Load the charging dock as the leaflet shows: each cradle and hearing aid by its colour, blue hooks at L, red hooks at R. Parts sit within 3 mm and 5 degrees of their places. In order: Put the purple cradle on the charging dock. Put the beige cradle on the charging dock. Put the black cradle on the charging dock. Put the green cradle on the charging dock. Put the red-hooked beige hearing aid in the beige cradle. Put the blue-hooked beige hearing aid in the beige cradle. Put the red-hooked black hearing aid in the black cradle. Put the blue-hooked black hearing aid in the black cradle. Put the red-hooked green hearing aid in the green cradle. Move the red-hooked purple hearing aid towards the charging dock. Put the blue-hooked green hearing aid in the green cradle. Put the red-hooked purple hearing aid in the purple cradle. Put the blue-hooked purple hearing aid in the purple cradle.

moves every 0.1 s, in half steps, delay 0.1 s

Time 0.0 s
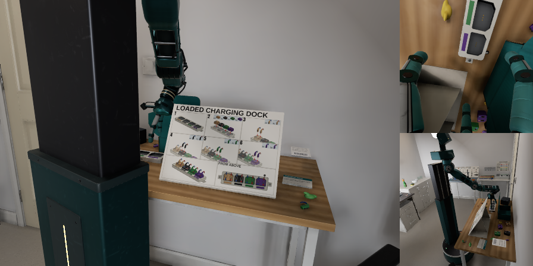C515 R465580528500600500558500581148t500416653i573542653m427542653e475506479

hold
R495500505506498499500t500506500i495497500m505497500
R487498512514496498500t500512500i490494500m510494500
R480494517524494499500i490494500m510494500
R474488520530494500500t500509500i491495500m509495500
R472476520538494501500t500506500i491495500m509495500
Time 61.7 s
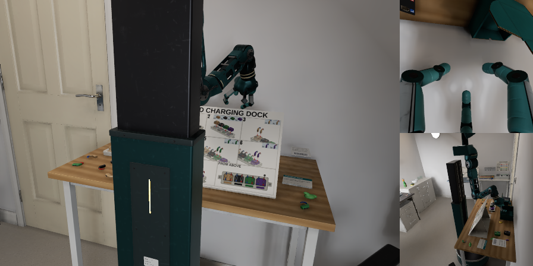C515 R543546551475570566423444530068t500458652i536521653m463521653e498527483

R570582486465464514500
R553580497460464507500
R539586507455464490500
R532594512454464473500
R524594512463466459500
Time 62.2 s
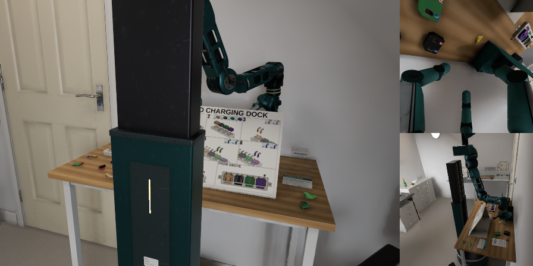C515 R560569546451583526420445523068t500458652i536521653m463521653e520518498

R520588514472468450500
R513574517483472450500
R511560518490476455500
R507546518496480465500
R501534514499484473500
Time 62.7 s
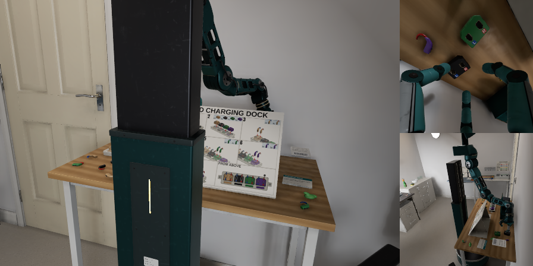C515 R567591549483598494402483507068t500458652i536521653m463521653e516517506

R500518510501490484500
hold
hold
hold
R496510501509502496500
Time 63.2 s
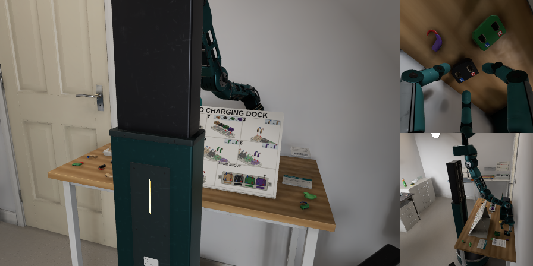C515 R568595551496600492400496499068t500458652i536521653m463521653e513518506

R493520503516504491500
R494532501512502492500
R498536502
R500532502502500500500
R502522502
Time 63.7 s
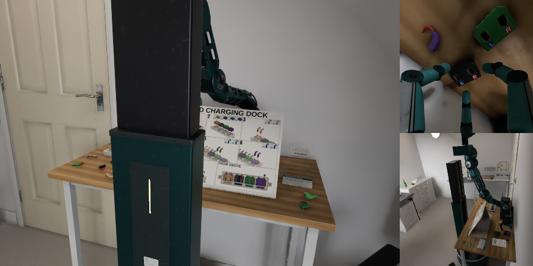C515 R567601551500600500400500501068t500458652i536521653m463521653e510520504

R502512500
hold
hold
hold
Rt500502500i497498500m503498500
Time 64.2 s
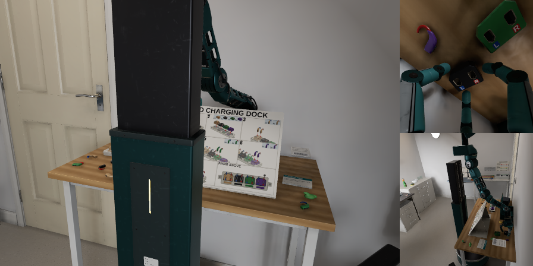C515 R567604551500600500400500501068t500458652i536521653m463521653e512519505

R500500500t500505500i495497500m505497500
hold
Rt500505500i495497500m505497500
Rt500505500i495497500m505497500
Ri495497500
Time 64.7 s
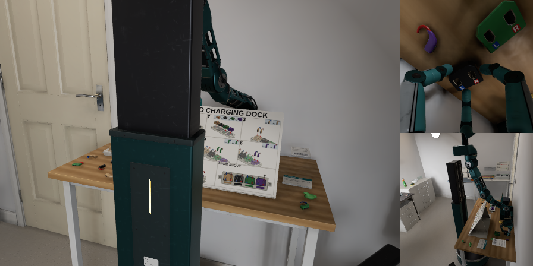C515 R567604551500600500400500501057t500463652i532518653m468518653e511519505

Rt500504500i495497500m505497500
Rt500501500i499499499m501499499
Rt500505498i493496497m507496497
Rt500510497i486492495m513492495
R500498500t500514495i483490493m517490493
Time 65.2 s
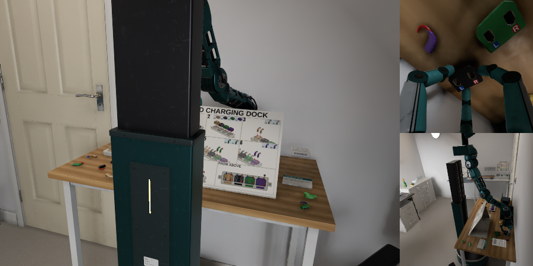C515 R567604551500600500400500501049t500466652i528516652m472516652e511519505

R500486500t500513496
R500470500i486492494m515491494
R498452500504502503500m514491495
R494438499507506505500i487492495
R484420497516510513500
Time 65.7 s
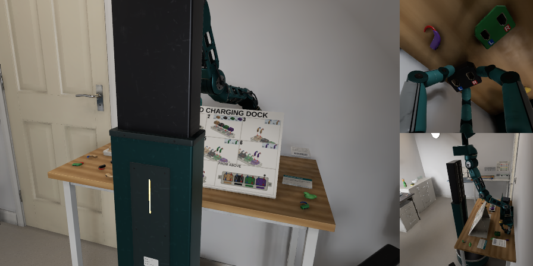C515 R567598551499600501400499501046t500467652i525515652m474515652e510521502

R472408497523512518500
R462394499525504521500
R451388501525494519500m514490494
R440386505523484510500i487491494m514490494
R431392508520474504500i487491494m514490494
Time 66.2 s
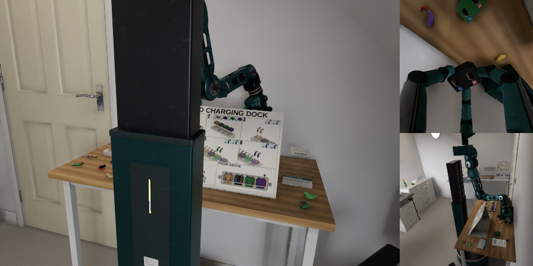C515 R557570552486596523401485503046t500467652i525515652m474515652e504524493

R420400514517464495500i488491495m513490495
R409410518514458488500i488491495m513490494
R400420525513454484500i488491495m513490494
R395426528515452482500i488491495m513490494
R389434527515448482500i488491495m513489494
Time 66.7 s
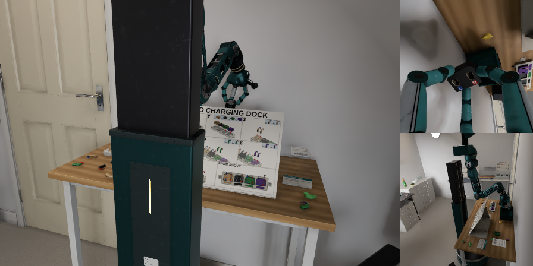C515 R534545557486594531406496467046t500467652i525515652m474515652e496527488

R386440526513446482500t500514495i488491495m513489494
R384448526509446483500i488491495m513489494
R380454523507446485500i488491495m513489494
R375466518504448491500i488490495m513489495
R372474511500454498500i488490495m513489494
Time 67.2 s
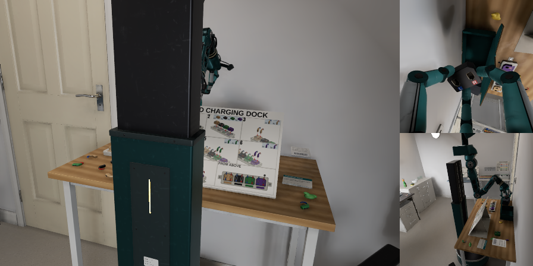C515 R504531564486593532433515427046t500467652i525515652m474515652e491527487

R371484507496460501500i488490495m513488494
R369490503495464505500i488490495m513488494
R370498497492468509500i488490495m513488494
R370506491492474513500i488490495m512488494
R373520483491482517500i489490495m512488494
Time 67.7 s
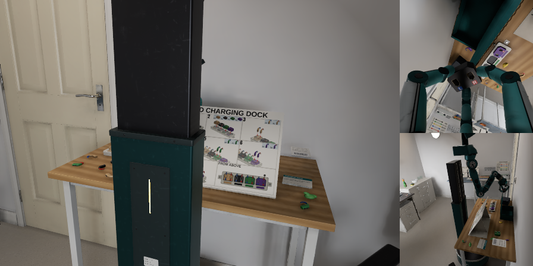C515 R469528564474594522460510409046t500467652i525515652m474515652e485526493

R376532478489492518500i489490495m512488494
R388552470484504520500i489490495m512488494
R399570463480512519500i489490495m512488494
R416588460479514513500i489490495m512487494
R430602461479510504500i489490495m512487494
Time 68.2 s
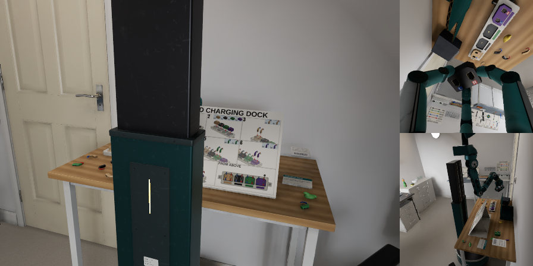C515 R439541557460591510460492409046t500467652i525515652m474515652e480526489

R441612467485496491500i489490495m512487494
R452616475491478480500t500514495i489490495m512487494
R459616478501460472500i489490495m512487494
R466610484508448467500i489490495m512487494
R474596485512444468500i490490495m512487494
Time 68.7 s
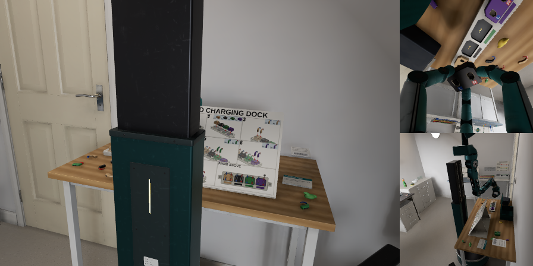C515 R426570549474597497474490404046t500467652i525515652m474515652e479527485

R480582488513446472500t500515495i490490495m512487494
R487570494512452478500i490490495m512487494
R490558498509460483500i490490495m511487494
R494548501506472489500t500514495i490490495m511487494
R498540502503482492500i490490495m511487494
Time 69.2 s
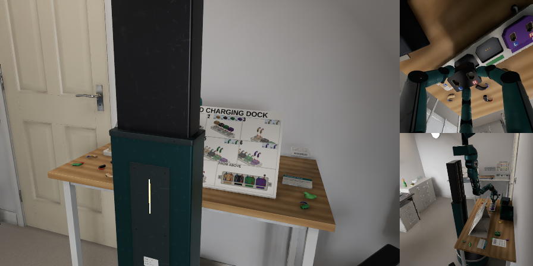C515 R422590547498600499516499401046t500467652i525515652m474515652e476526486

R500524500i490490495m511487494
Rt500515495i490490495m511487494
Ri490490496m511487495
Ri491490496m511487495
R500502500500498500500i491490496m511487494
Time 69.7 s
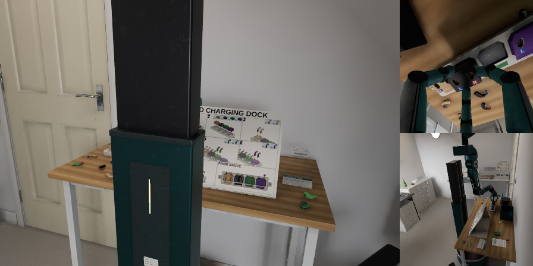C515 R422594547500600500521500402046t500467652i526515652m473515652e475526486

R502512498i491490495m511486494
R505522497500496500500i491490496m511486494
R505524497i491490495m511486494
R502518498500498500500i491490496m511486494
R502512498i491490496m511486494
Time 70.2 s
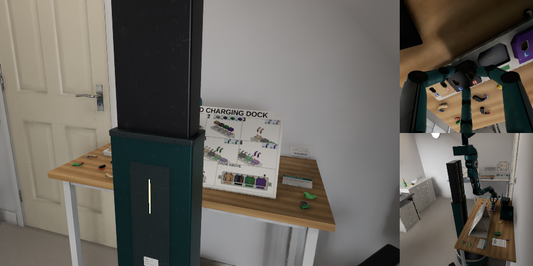C515 R423599546500600500524500403046t500467652i526515652m473515652e475526486

R502508500i491490496m511486494
R500510500i491490496m511486494
R500510500i491490496m511486494
R500510500i491490496m511486494
R500508500i491490496m511486494
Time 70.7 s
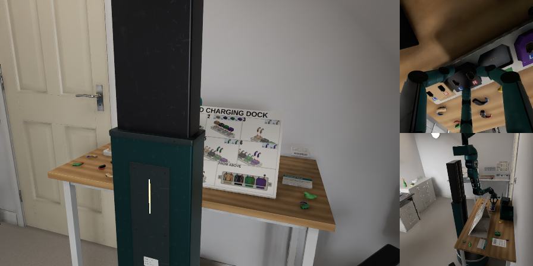C515 R423601546500600500524500403046t500467652i526515652m473515652e475526487

Ri492490496m510486494
R500502500t500514496i491489496m510486495
Ri492489496m510486495
Rt500514495i492489496m510486495
Rt500511496i493492497m509491496
Rt500504499i498497499m503496499
Rt500499500i501500500m499500500
Rt500499500i501501500
Rt500498500i502501500m499501500
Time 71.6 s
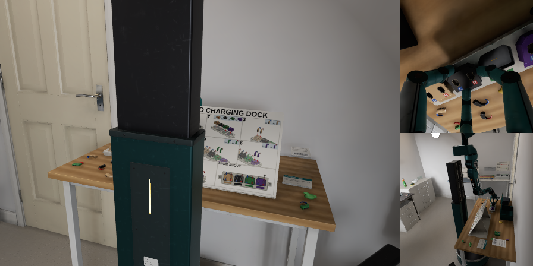C515 R423602546500600500524500403049t500465652i527515652m472516652e474526487

Rt500498500i502501500m498501500
Rt500494500i506504500m494503500
Rt500494500i508504500m493504500
Rt500497500i508505500m495503500
Ri504502500
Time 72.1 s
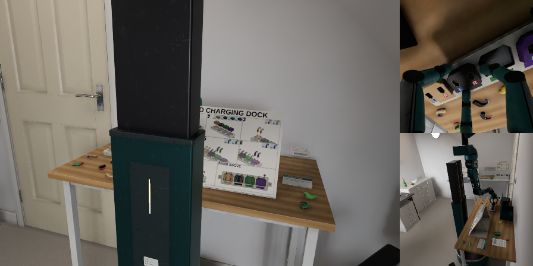C515 R423602546500600500524500403059t500460652i532518652m468519652e474526487

R500496500m499501501
R500482500
R500466500i499500500
R500458500
R500458498
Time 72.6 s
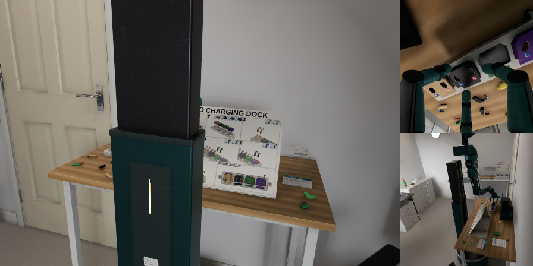C515 R423597546500600500524500403065t500459652i535520652m465520653e475526486

R502474498
hold
hold
hold
hold
R503480505504496489500t500498501i502501501m499501500
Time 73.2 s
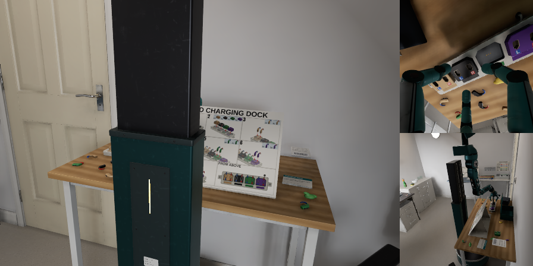C515 R423593546500600500524500403065t500459652i535520652m465520653e476527485

R508458510510492479500
R513436517511494472500i501501500
R520420522510500465500
R527400529507510463500
R536386535504520464500
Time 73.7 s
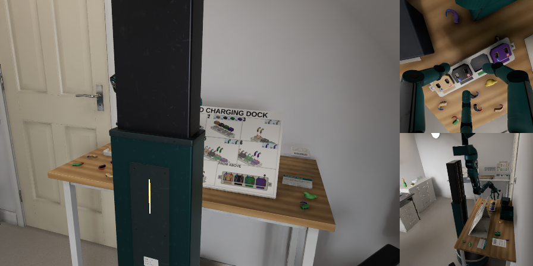C515 R428578550523597508527501404068t500458653i536521652m464521653e472526487

R542380538505526470500
R548380537507530475500
R559380535510534477500
R565384532514536480500
R579394526520536481500
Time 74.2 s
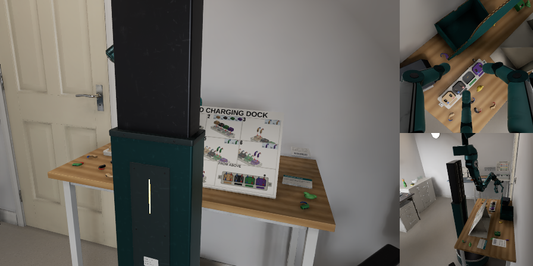C515 R441546559546589504501504400068t500457653i536521652m464521653e461521498

R590404520522538478500
R606420511523538472500
R617438505520540469500
R629460505511544472500
R635476506502550480500
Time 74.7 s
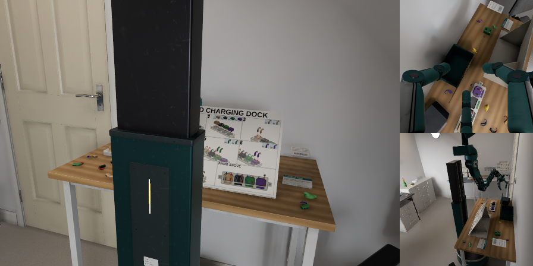C515 R468525562565576500471525408068t500458653i536521652m464521653e462519503

R639492509494554499500
R641502509493558519500
R641512505499552530500
R643518497506544536500
R641524487514540537500
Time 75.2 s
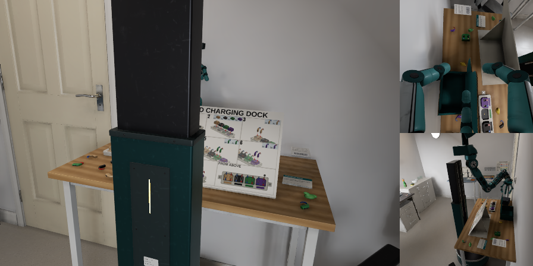C515 R500524562552580470432517429068t500457653i536521652m464521653e475517514

R638530480522542536500
R631542473526546537500
R623552469526552537500
R610562467522556538500
R593566468516560537500
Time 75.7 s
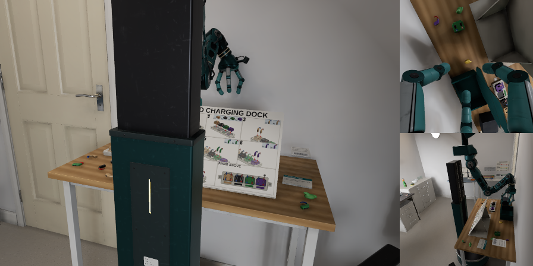C515 R537536555503597476405495470068t500457653i536521652m464521653e499518514

R575566467513562531500
R561568466510566526500
R549570466503568519500
R543570465498570514500
R539574464493570507500
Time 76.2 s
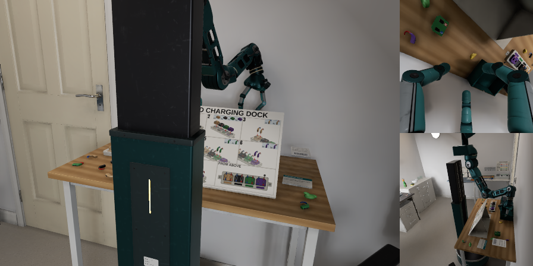C515 R553554547468595494408471527068t500458653i536521652m464521653e514517508

R539578464490572500500
R535582464485570491500
R533586461482568485500
R529586461484564479500
R525580462485558473500
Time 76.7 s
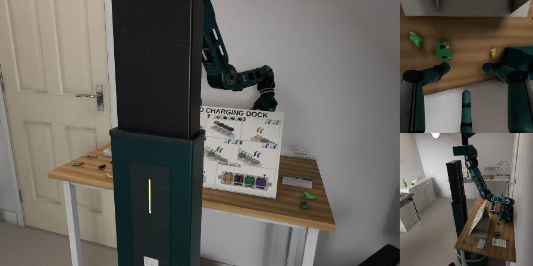C515 R563576537471596503443480580068t500457653i536521652m464521653e520516505

R521572465487548469500
R517562471491538470500
R514548476495530473500
R509536481496522479500
R504520489496512487500
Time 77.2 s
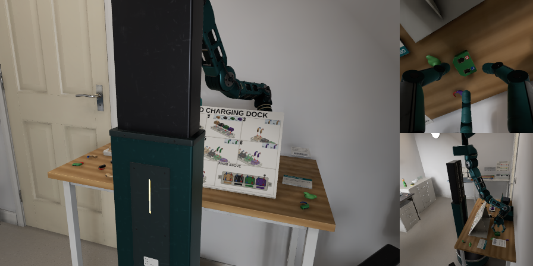C515 R568593528497600501474498597068t500458653i536521652m464521653e519517503

hold
hold
hold
R500516500
R500532498
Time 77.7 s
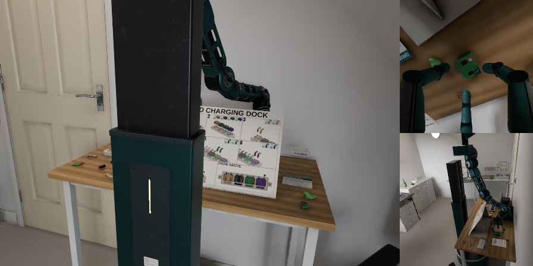C515 R569595527500600500477500597068t500458653i536521652m464521653e518518502

R500536498
R500534500
R500526502
R500518500
R500508500
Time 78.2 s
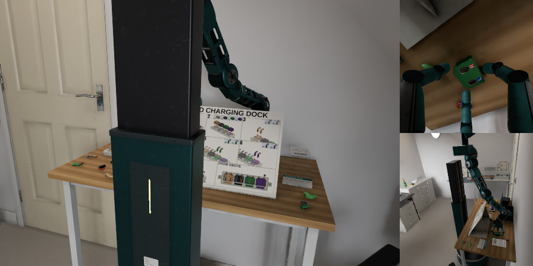C515 R569604527500600500477500597068t500458653i536521652m464521653e521515505

hold
hold
Rt500506500i496498501m505497500
Ri496498501
Rt500506500i496498500
Rt500506500i495497500m505497500
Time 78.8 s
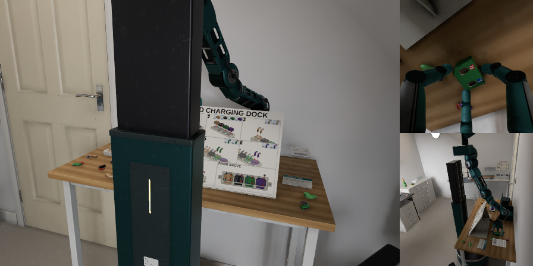C515 R569604527500600500477500597059t500463653i534519653m468519653e522515506

Rt500506500i495497500m505497500
Rt500506500i495497500m505497500
Rt500502499i499499499m501499499
Rt500506497i492496497m507496497
Rt500511496i486492495m513492495
Rt500515495i481489493m518490493
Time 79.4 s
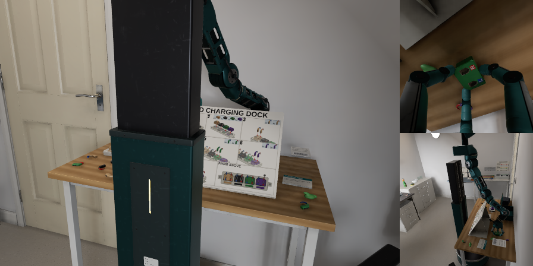C515 R569604527500600500477500597051t500467653i530518653m471517652e522515506

R500494500
R500482500
R502466500502502502500
R508450499m516491494
R528436493505506505500
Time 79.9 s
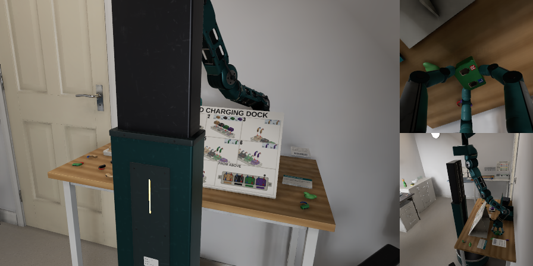C515 R569600527500600500478500597049t500469652i530517652m472516652e520516504

R557422488510512510500
R580414482519518509500
R591410478524518504500
R590410474527514497500
R590406474528512491500
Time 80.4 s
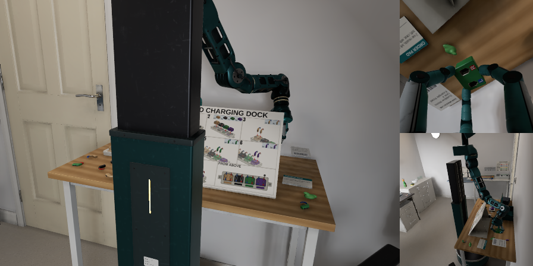C515 R584580524495599513489486598049t500469652i530517652m472516652e529513500

R584410474529510487500
R580414476527508485500
R571424478523506484500
R562434481519506483500
R550446485517504485500
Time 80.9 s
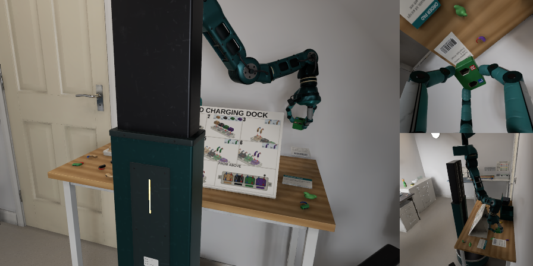C515 R606557518509592537494463593048t500469652i530517652m472516652e539509492

R539456489513502486500
R526470492508502491500
hold
hold
hold
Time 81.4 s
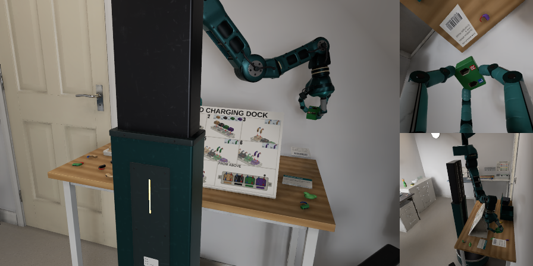C515 R616547515518587546493455589048t500469652i530517652m472516652e542507489

R500500502500500498500
hold
R498500500500500500500m517492494 B498500497
Rm517492494 B495500492
Rm517492494 B492500485
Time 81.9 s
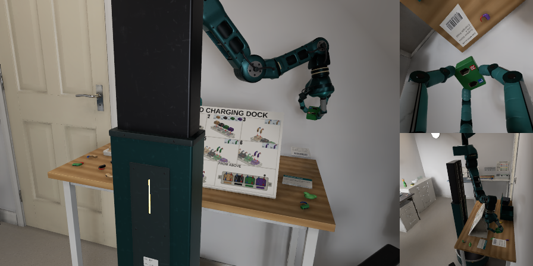C515 R616547515519587545492455589048t500469652i530517652m472516652e542507489

Rm517492494 B488500479
R501498496m517492494 B484500473
Rm517492494 B481501468
Rm517492494 B478501462
Rt500513496m517492494 B475501457
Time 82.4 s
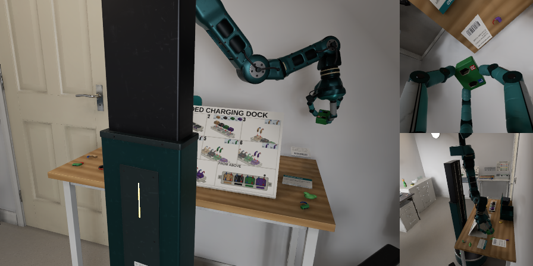C515 R618547494523587543501455589048t500469652i530517652m472516652e542507477

R500498498m517492494 B471501452
Rm517492494 B468502447
R498498496m517492494 B466502442
Rm517492494 B464502439
R498500498m517493494 B461502435
